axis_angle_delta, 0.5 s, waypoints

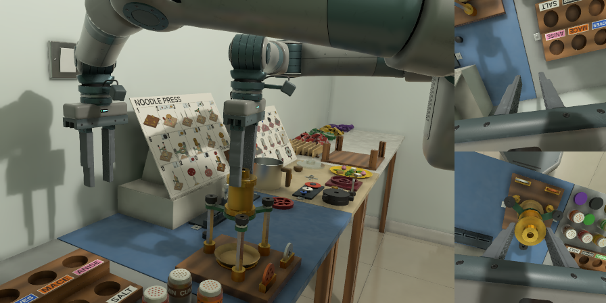R 469 97 219, 0 0 -100, -8 100 0, 65. L 753 228 194, 0 0 -100, 12 99 0, 38. Base. Camera 151 808 449, 44 -87 -22, -89 -46 5

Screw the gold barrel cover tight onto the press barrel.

right position: -0.1 0.0 -0.5; rotation: 0.00 0.00 -1.00 64.3; gripper: 4.5
left position: 0.0 0.0 -0.1
base: 0.0 0.0 0.0
